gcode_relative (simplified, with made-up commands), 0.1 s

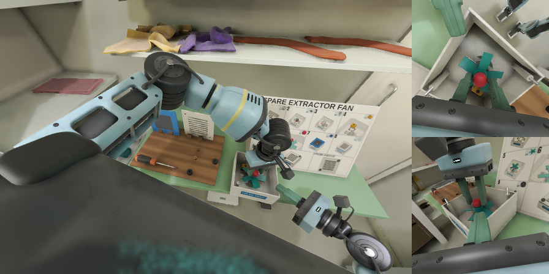R 388 -125 950, 47 84 -25, 87 -49 0, 0. L 426 -37 936, 0 0 -100, -58 81 0, 36. Base. Camera 115 33 1417, 61 27 -74, 41 -91 0

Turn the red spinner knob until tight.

T2 G91 G1 X0.3 Y-0.6 Z-0.6 A0.0 B0.0 C0.6 S35.6
